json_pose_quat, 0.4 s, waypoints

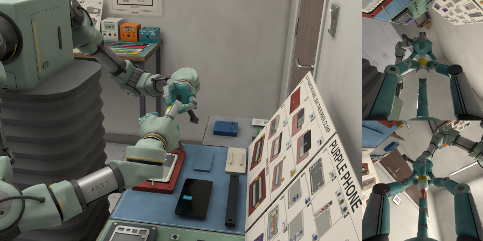R 426 -42 185, 1 100 0, -50 0 86, 52, tips 0 -34 147, 29 17 147, -30 17 147. L 426 16 185, 0 -100 0, 100 0 0, 22, tips 0 19 146, 16 -9 147, -17 -9 147. Base. Camera 610 -965 583, -15 91 -40, 99 17 2
{"right": {"position": [0.426, -0.042, 0.185], "rotation": [0.187, -0.182, 0.683, 0.682], "gripper": 0.052, "thumb": [0.000, -0.034, 0.147], "index": [0.029, 0.017, 0.147], "middle": [-0.030, 0.017, 0.147]}, "left": {"position": [0.426, 0.016, 0.185], "rotation": [0.499, 0.499, 0.501, -0.500], "gripper": 0.022, "thumb": [0.000, 0.019, 0.146], "index": [0.016, -0.009, 0.147], "middle": [-0.017, -0.009, 0.147]}, "base": [0.000, 0.000, 0.000]}

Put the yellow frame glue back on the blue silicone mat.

{"right": {"position": [0.426, -0.022, 0.185]}, "left": {"position": [0.426, 0.017, 0.185], "gripper": 0.007, "thumb": [0.000, 0.014, 0.145], "index": [0.012, -0.006, 0.145], "middle": [-0.011, -0.006, 0.145]}, "base": [0.000, 0.000, -0.001]}
